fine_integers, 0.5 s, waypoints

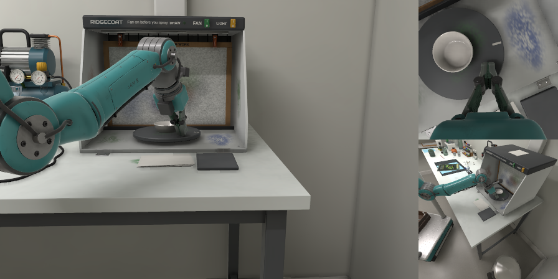R 1032 236 49, 52 21 -83, 38 -92 0, 0. Camera 349 -480 243, 72 65 -22, 67 -74 1
103171,23643,4924,-28438,-5619,-8732,0

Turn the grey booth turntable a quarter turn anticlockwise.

104544,23438,4569,-28479,-5613,-8730,0
